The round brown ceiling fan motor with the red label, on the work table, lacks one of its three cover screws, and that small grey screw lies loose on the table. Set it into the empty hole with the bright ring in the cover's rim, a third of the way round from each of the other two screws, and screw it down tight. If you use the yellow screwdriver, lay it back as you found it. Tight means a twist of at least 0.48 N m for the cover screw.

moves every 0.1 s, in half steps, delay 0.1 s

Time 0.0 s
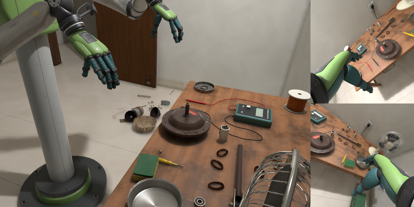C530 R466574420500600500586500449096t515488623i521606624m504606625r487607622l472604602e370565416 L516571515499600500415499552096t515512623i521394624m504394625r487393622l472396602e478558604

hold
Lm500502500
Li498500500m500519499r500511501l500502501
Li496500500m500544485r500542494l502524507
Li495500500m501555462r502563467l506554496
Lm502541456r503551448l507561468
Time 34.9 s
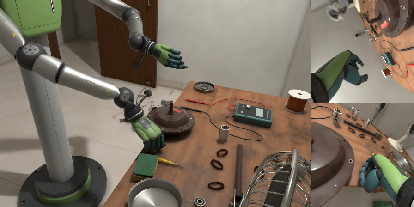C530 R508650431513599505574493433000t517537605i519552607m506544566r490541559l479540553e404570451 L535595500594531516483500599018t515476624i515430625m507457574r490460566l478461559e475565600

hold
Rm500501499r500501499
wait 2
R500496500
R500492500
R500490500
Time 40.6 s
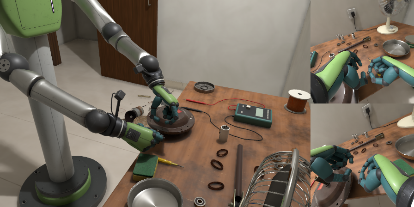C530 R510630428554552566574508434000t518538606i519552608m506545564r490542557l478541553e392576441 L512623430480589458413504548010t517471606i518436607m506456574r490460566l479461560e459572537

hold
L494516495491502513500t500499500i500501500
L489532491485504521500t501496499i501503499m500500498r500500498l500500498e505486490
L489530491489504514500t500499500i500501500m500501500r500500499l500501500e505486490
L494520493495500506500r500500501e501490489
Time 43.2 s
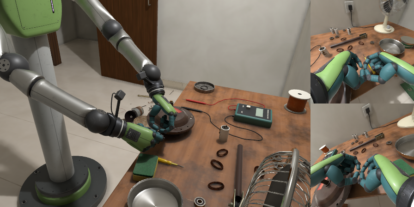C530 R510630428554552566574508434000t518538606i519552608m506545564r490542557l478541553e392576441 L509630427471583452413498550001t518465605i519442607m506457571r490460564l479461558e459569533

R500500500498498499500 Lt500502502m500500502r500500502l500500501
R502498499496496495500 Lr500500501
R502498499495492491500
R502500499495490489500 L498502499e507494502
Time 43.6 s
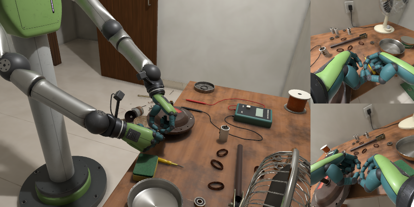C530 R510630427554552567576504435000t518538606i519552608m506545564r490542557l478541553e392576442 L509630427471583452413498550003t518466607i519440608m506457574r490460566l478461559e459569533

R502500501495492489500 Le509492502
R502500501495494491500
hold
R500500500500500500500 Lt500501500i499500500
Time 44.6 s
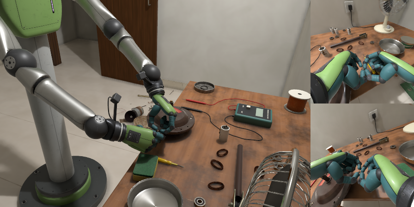C530 R510630427554550568579497439000t517538606i519552608m506545564r490542557l478541553e397574444 L508630427470583452413498550003t517466606i518440608m506457574r490460566l478461559e460568534

L500500500
Lt500501500i500505500
Lt500501499i500501499
Lt501498498i501503498m500500498r500500498l501500498
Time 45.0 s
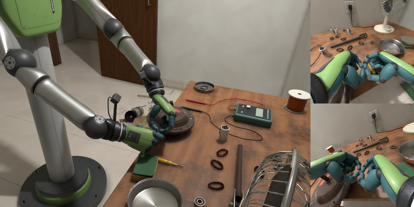C530 R510630427554550568579497439000t518538606i519552608m506545564r490542557l478541553e397574444 L508630427470583452413498550000t517464607i518443608m506457574r490460566l478461559e461568534

Lm500500497r500500497
Lm500500497r500500497l501500497
Lt500498500i500502500m500500497r500500497
Lm500500497r500500497l500500498
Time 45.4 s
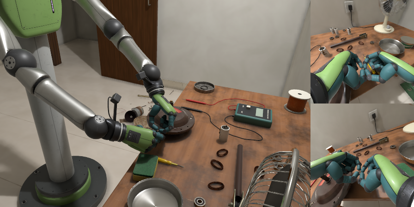C530 R510630427554550568579497439000t518538606i519552608m506545564r490542557l478541553e397574444 L508630427470583452413498550000t517464606i519444607m506457571r490460563l479460557e461568534

Lr500499498l500499498
hold
Lt501498499i500501499
Rt501503499i501496498 Lt501497499i501503499m500500499r500499499
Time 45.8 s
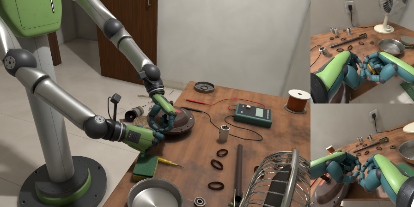C530 R510630427554550568579497439000t518538606i519552608m506545564r490542557l478541553e397574444 L508630427471583452413498550000t517464606i519445608m507457568r490459561l479460555e461568534

Lm500499498l500500499
Rt501502499i501497498 Lt501496499r499499498
Rt500501499i500499499 Lm500499498l500500498
Rt500499500i500501500 Lm500500498r500500498
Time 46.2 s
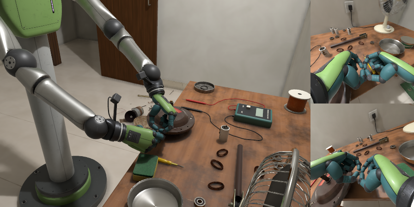C530 R510630427554550568579497439000t518537606i519552608m506545564r490542557l478541553e397573444 L508630427471583452413498550000t518464606i519445608m507456567r490458559l479459554e461568534

Ri499502500 Li500503498
Rt500498500i499503500 Lt500498499i500502499
Rt500497500i499503500 Lm500500501r500500501l500500501
Rt500494500i499507500m500500502r500499501l500500501 Li500502499m500500502r500500502
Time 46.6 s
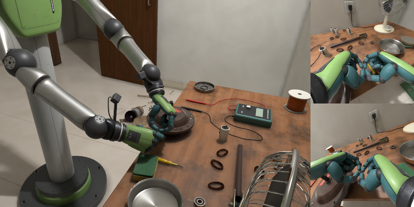C530 R510630427554550568579497439000t517536606i519554608m506545564r490542557l478541553e397573444 L508630427470583452413498550000t518463606i519445608m507456565r490458558l478459552e461568534

Rt500493501i499508500m500499505r500500503l500499504 Ll501500502
Ri499508500m500500504r500500504l500499503 Lm500500502
Rt501496501i500502500m500501504r500499503l500500503
Rt501500500i500499500m500501503r500500502l500500502
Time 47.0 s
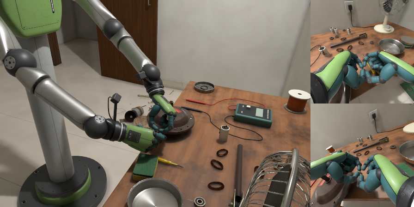C530 R510630427554550568579497439008t517530607i518562608m506544568r490542560l478540555e397573444 L508630427470583452413498550000t518463606i519445608m507456567r490458560l479459554e460568534

R497500497t500501500m500499504r500500502
R494498493t500502500m500499504r500500502l501500502
R490496486t500502500i500499500r500500502
R487494483t500503500r500500502
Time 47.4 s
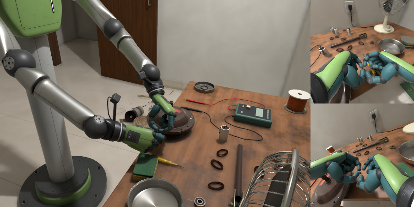C530 R509630426554550568579497439008t518530607i518562608m506544573r490541563l478540558e395574443 L508630427470583452413498550000t518463606i519445608m507456568r490458560l479459554e460568534

R490494488l500499501
Rr500499501
R500500500r500499501
hold
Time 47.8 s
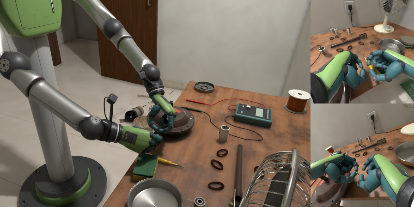C530 R508629424554550568579497439005t518532607i518561608m506544574r490541565l478539559e393575442 L508630427470583452413498550000t518463606i519445608m507456568r490458560l479459554e460568534

R499500498 L501498502501502498500
R493496490 L502496506507508490500
R486492479 L503492510515514481500
R476490469 L503488512520516477500
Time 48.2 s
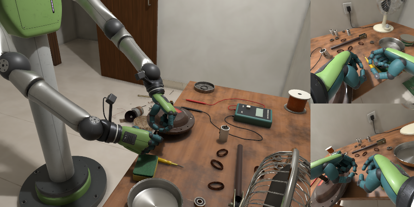C530 R507628423554550568579497439005t518533607i518561608m506544574r490540566l478539559e393575441 L509630428473586456415501553000t518463606i519445608m507456568r490458560l479459554e461568535

R473488464 L504488515520516477500
R472486462 L505488517520516477500
R472486462 L506490519520516477500
R472486460e473496470 L509492522520518477500
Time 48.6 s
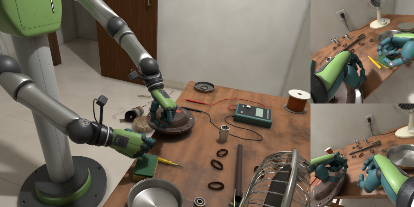C530 R500625414554550568579497439005t518533607i518561608m506544574r490540566l478539559e386576436 L510627433487596475424507565000t518463606i519445608m507456568r490458560l479459554e465566538

R473486466 L507496525519518478500
R480488473 L507500525519516478500
R486494481 L507506523519516478500
R492496488 L507508523517514480500
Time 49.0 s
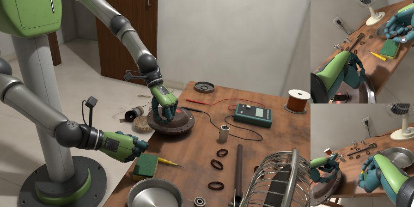C530 R496623408554550568579497439005t518533607i518561608m506544574r490540566l478539559e382576432 L512627438500599488434509574000t518463606i519445608m507456568r490458560l479459554e467565541

L507512523513510486500
R500500500 L506514519506506492500
L504516515
L503516510
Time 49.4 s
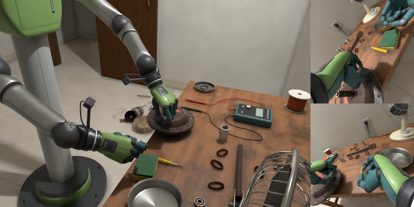C530 R495623407554550568579497439005t518533607i518561608m506544574r490540566l478539559e382575431 L514630443509600496440509579000t518463606i519445608m507456568r490458560l479459554e468566544

L501514502
L499508498
hold
hold
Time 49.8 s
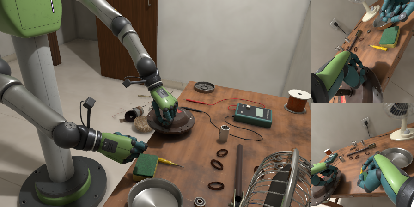C530 R495623407554550568579497439005t518533607i518561608m506544574r490540566l478539559e382575431 L514633444508600495440509579000t518463606i519445608m507456568r490458560l479459554e468567544

L502508499
L501516498
L499516498
L498514499
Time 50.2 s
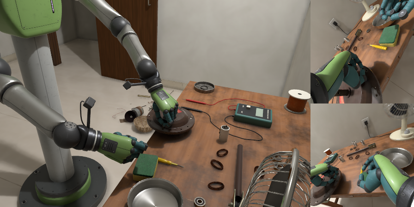C530 R495623407554550568579497439005t518533607i518561608m506544574r490540566l478539559e382575431 L514635444508600495440509579000t518463606i519445608m507456568r490458560l479459554e467567543

hold
hold
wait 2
L500502500
hold
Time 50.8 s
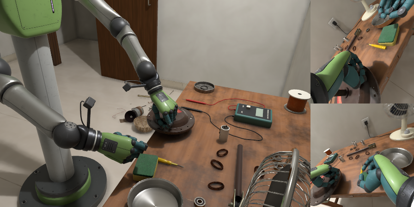C530 R495623407554550568579497439005t518533607i518561608m506544574r490540566l478539559e382575431 L514636444508600495440509579000t518463606i519445608m507456568r490458560l479459554e466568542

hold
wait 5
L500502500
L500504500
L499506498
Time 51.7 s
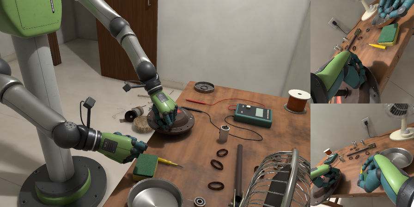C530 R495623407554550568579497439005t518533607i518561608m506544574r490540566l478539559e382575431 L514637444508600495440509579000t518463606i519445608m507456568r490458560l479459554e466568542

L500506500
L500504500
L500504500
L500504500
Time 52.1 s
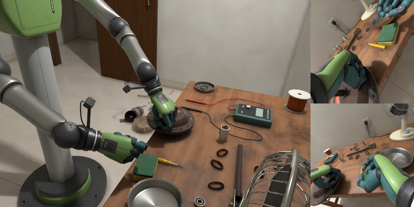C530 R495623407554550568579497439005t518533607i518561608m506544574r490540566l478539559e382575431 L514638443508600495439509579000t518464606i519445608m507456568r490458560l479459554e465568541

L500500500
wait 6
L500502500
hold
hold
L500504500
hold
L500502500
Lt500497499i500503499
Lm500500499l500500499
Li501504498m500500498r500500499
Lr500500498
Lm500500498l500499499
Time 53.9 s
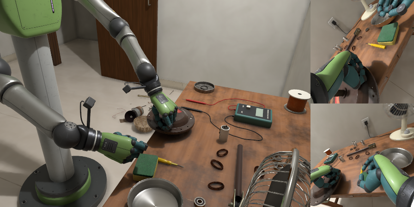C530 R495623407554550568579497439005t518533607i518561608m506544574r490540566l478539559e382575431 L514638443508600495439509579000t517464606i519445608m507456566r490458559l479459554e465568541

Lt500496498
L500502500502506499500
L500502500502520499500
L500502500500522500500
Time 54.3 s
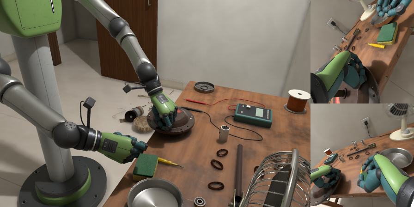C530 R495623407554550568579497439005t518533607i518561608m506544574r490540566l478539559e382575431 L514638443508600496443508581000t518464606i519445608m507456565r490458558l478459553e466568541

L502502501500512500500
L502502501
hold
hold
L502500501
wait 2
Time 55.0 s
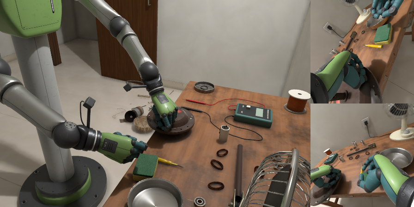C530 R495623407554550568579497439005t518533607i518561608m506544574r490540566l478539559e382575431 L514638443508600495449508586000t519464606i519445608m507456565r490458558l478459553e466567541

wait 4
Lt499498499i500502499
Lt500501500i500501500
Li500499500
Lt500502500i500498500
Lt500503500i500497500
Lt500505501i500496500
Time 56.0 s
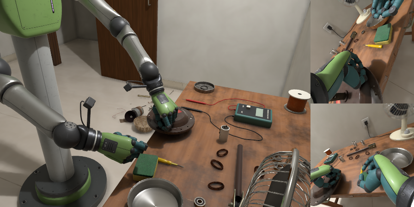C530 R495623407554550568579497439005t518533607i518561608m506544574r490540566l478539559e382575431 L514638443508600495449508586000t520464606i519444608m507456565r490458558l478459553e466567541

Lt498507502i499494500m500501504r500500502l500501502
Lt497508502m500500506l500502503
Lt496506501m500500506r500503504l500501502
Lt496505499m500500505r500503504l500500502
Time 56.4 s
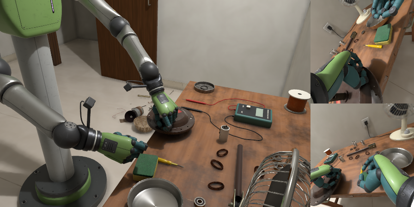C530 R495623407554550568579497439005t518533607i518561608m506544574r490540566l478539559e382575431 L514637443508600495449508586007t520470607i518438608m507457568r490458560l478460554e466567541

Lm500500504l500500502
Lt496503499r500500502
L504504505499494502500t496502499l500500502
L507504508498478509500r500499501
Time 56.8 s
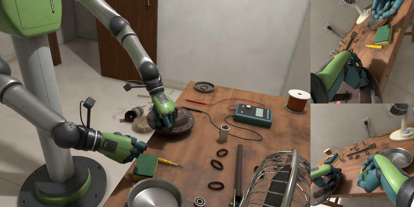C530 R495623407554550568579497439005t518533607i518561608m506544574r490540566l478539559e382575431 L514637443508600495449508586010t519472606i518437608m507456574r490461564l478460557e466567541

L505504509499468511500t496501500r500499502l501501502
L502504506499466504500
L501504504500464500500
L499502502500462500500t498501500
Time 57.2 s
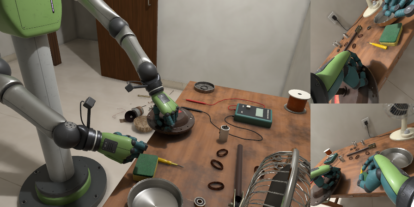C530 R495623407554550568579497439005t518533607i518561608m506544574r490540566l478539559e382575431 L515638444504600496432505573010t516472605i518437608m507456574r490460566l479461559e465568540

L498500501500464500500
L498500499499464498500t502499501
L498500501499464498500t503497501e486492475
L498500499500464500500e492484471
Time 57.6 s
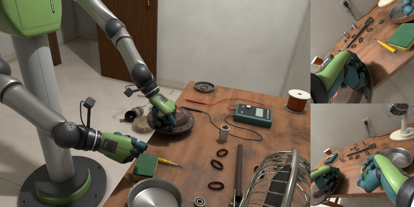C530 R495623407554550568579497439005t518533607i518561608m506544574r490540566l478539559e382575431 L515638445505600497414506551011t515472605i518437608m507456574r490460566l479461559e461569536

L500498500500472500500e492484473
hold
hold
L500500500500500500500
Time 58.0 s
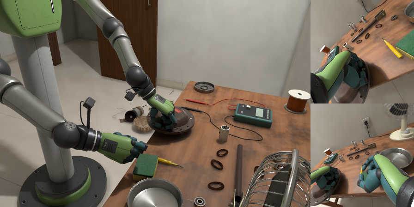C530 R495623407554550568579497439005t518533607i518561608m506544574r490540566l478539559e382575431 L514638445505600498406506533008t517470606i518437608m507456574r490460566l479461559e460566532

hold
hold
L497502497499476498500e486482467
L496502495499456496500t500498500i500503499e466466433
L498498494501468496500t500496501i500506500e470474448
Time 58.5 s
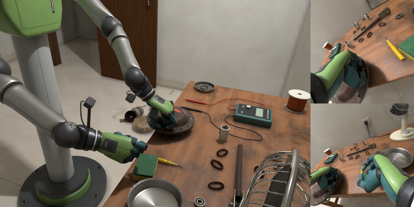C530 R495623407554550568579497439005t518533607i518561608m506544574r490540566l478539559e382575431 L514638444507600498403507522008t517470606i518437608m507456574r490460566l479461559e459565529

L500498500t500496500
Lt500497500i500505500
L499498498500504500500t500498500i501506500
L502498499499528498500t500503500e536508544
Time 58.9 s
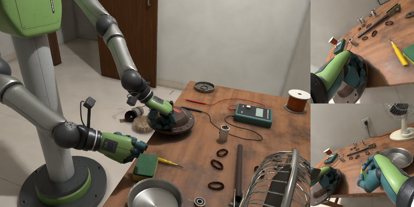C530 R495623407554550568579497439005t518533607i518561608m506544574r490540566l478539559e382575431 L514638444508600499401508514000t517465607i519444608m507456574r490460566l479461559e455561523

L502500501500556500500t500502500i500501500e559514574
L501502502500568500500t501497498i501503497m500500499r500500499e555510575
L500502500500570500500m500500497r500499498l500500498e543502562
L500502500501572502500t500496498r500500497e535496548
